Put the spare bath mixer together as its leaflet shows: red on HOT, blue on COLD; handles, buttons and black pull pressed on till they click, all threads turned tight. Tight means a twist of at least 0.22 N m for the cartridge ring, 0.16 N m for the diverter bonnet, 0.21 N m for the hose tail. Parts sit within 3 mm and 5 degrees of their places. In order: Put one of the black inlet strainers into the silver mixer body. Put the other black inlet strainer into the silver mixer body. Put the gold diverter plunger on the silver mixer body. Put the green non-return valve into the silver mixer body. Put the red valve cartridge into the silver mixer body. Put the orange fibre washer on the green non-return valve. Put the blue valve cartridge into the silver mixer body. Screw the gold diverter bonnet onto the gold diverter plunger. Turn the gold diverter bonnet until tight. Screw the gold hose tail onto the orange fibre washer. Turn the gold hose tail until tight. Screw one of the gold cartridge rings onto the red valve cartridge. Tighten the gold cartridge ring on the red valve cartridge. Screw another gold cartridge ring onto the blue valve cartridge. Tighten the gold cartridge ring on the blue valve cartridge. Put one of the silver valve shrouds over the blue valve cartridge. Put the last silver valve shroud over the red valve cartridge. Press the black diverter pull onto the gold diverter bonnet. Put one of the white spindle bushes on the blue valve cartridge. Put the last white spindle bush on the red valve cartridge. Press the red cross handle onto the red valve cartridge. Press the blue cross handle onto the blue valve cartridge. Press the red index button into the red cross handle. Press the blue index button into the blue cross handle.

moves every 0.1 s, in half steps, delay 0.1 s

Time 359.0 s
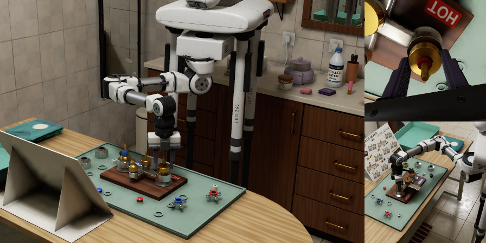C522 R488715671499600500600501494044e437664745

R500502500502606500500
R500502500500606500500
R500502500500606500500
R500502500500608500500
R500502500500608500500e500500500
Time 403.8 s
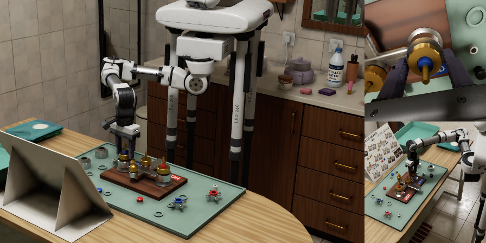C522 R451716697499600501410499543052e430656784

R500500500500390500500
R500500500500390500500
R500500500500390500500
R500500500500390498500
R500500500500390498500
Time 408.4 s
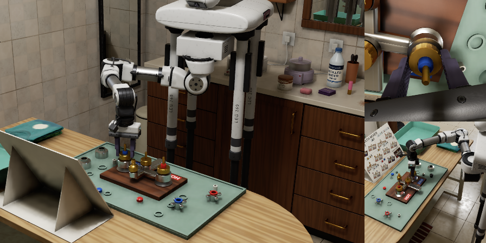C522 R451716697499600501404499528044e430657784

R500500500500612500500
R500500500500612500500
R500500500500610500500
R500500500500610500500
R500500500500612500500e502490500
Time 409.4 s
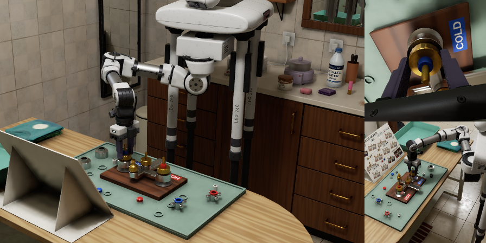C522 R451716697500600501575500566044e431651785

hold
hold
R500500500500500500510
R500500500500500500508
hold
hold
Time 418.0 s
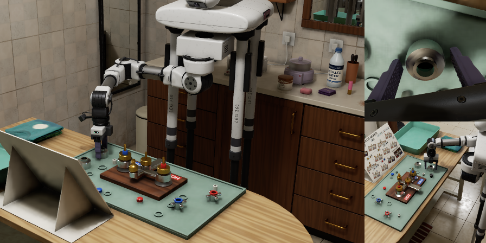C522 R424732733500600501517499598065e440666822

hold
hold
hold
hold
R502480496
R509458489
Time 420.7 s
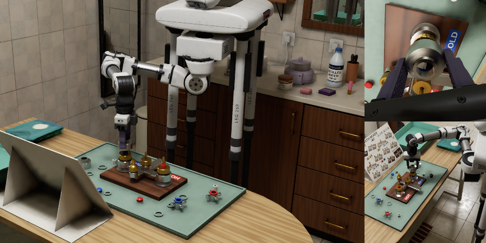C522 R451707697500600501517499598053e431651785

R500526500
R500520500
R500520500
R500520500
R500518500
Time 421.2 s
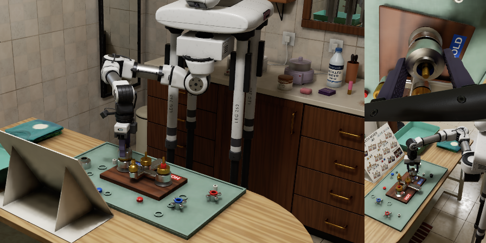C522 R451714697499600501517499598053e430654785

R500510500
hold
hold
R500500500500500500513
hold
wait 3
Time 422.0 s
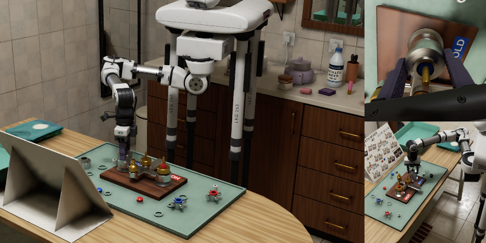C522 R451716697500600501517499598058e430655785

hold
hold
hold
R500476500e500498502
R500450500500500500504
R498424502500498500500
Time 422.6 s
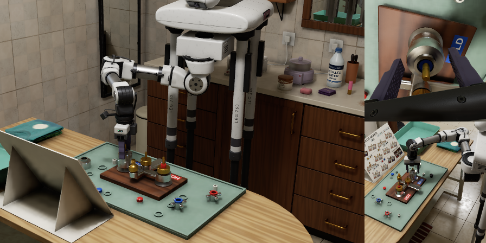C522 R451711697500600501517499598066e430654785

R490416503
R457444511500496500500
R424484521500494500500
R406518528500494500500
R404536528500494500500
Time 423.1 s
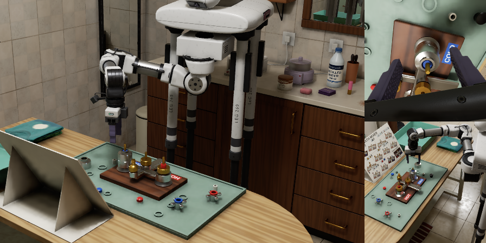C522 R437701701500600501513499599070e431650791

R404544526500494502500
R404544528500494502500
R410548526500494502500
R422552523500494502500
R449550513
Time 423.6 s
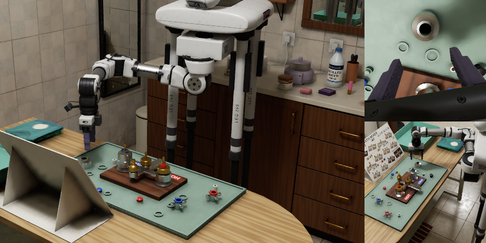C522 R415712707500600501508499600070e431655796

R476542506
R492526501
hold
R500500500500498500500
hold
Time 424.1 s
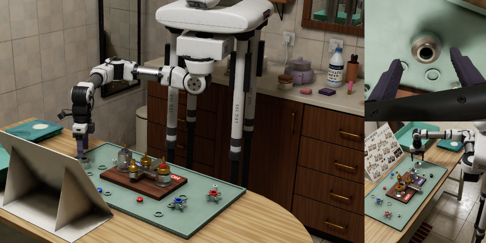C522 R410720709499600501507499600070e431660797

hold
R502520500
R504540500
R502548502e498532502
R500544502
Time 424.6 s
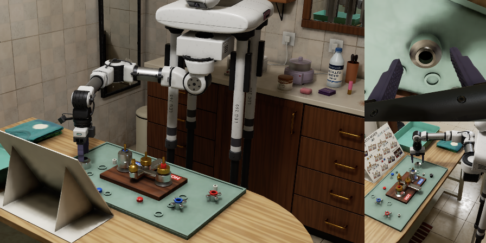C522 R410725709500600501506499600070e431662797

R500536500
R500524500
R500510500
hold
hold
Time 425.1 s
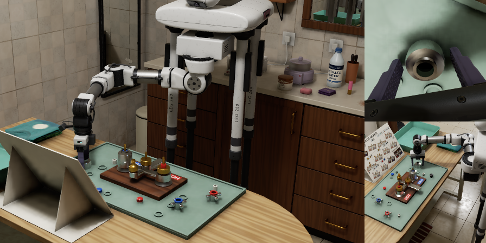C522 R410732709500600501506499600070e431667797

R500500500500502498471
hold
R500500500500500500500
hold
hold
hold
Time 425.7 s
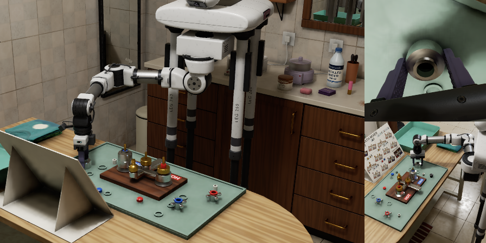C522 R410732709500600501506499600052e431667797

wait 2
R506478496
R517454491
R537436480
R558432472
R568428467
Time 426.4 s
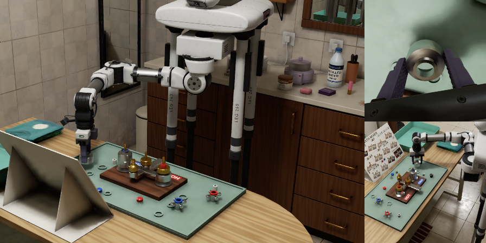C522 R416722706500600501507499600052e431661795

R575428465
R577428463
R575430463
R579438461
R585448460
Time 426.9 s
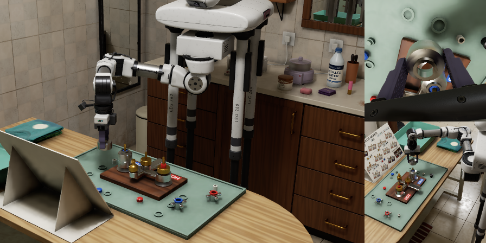C522 R435702696499600501507499600052e431650785

R589464456e504480442
R593480452e504490434
R597492452
R597494452
R597494452
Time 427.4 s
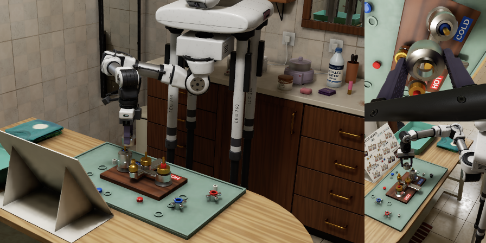C522 R460696684499600501507499600052e433645767

R597494452
R593498454
R585504458
R560518470
R533528484
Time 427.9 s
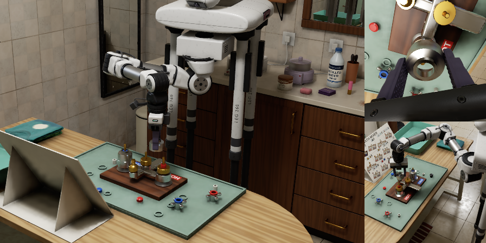C522 R483695673499600501507499600052e438642751

R512520495
R504508498
hold
hold
R498520500e496520498
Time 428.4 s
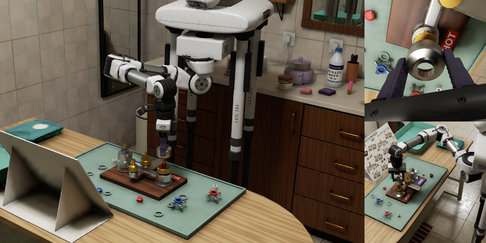C522 R488699671499600501507499600052e439643747

R498542500e494528498
R498552500
R500546500
R500536500
R500526500
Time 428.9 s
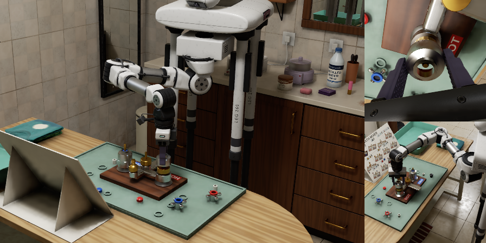C522 R487710671499600501507499600052e438650746

R500520500
R500518502
R500520500
R500518500
R500510500
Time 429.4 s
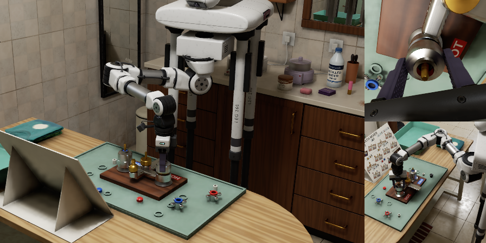C522 R487716671499600501506500600052e437652746

hold
hold
R500500500502500500514
hold
R500500500500500500500
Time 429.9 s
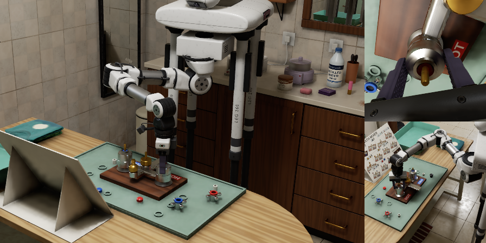C522 R487716671499600501506499600052e437652746

hold
hold
hold
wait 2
R500478500
R500454500500500500476
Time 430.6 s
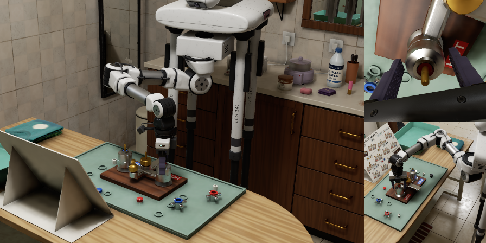C522 R487715671499600501506499600066e437651746

R498428502
R495416508
R478436535
R456468563e477494573
R442492580
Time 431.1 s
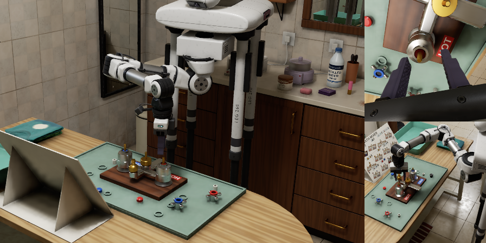C522 R484699676499600501507499600042e437644750

R440506584
R442512584
R442512584
R440514584
R440520584
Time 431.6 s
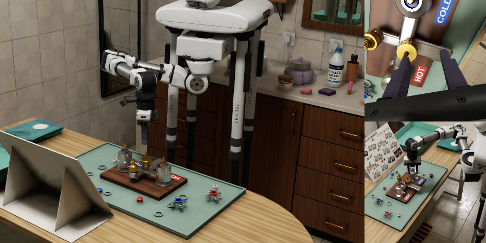C522 R468700698499600500507500600042e431646778

R442526582
R442532580e513530599
R445542576e518536593
R449552571e520540586
R453558567
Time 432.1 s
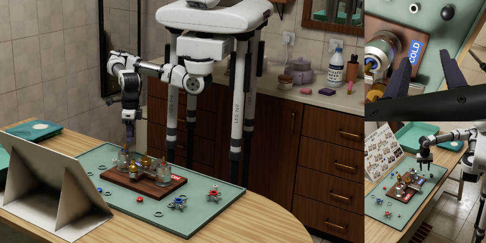C522 R451711722500600501507499600042e435656811

R458556559
R469548542
R482538523
R493522510
R498508504
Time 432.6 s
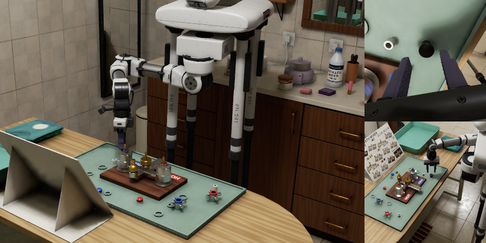C522 R444722731500600501507499600042e439662822

hold
hold
R500514500
R502528500
R502532500
R500528500
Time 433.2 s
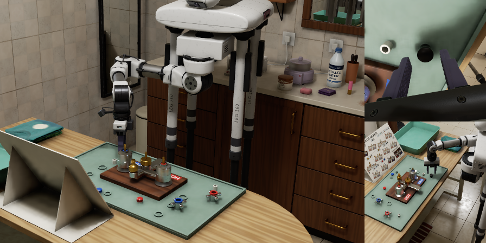C522 R444725732499600501507499600042e439664822

R500524502
R500518500
hold
R500502500
R500500500500500500471
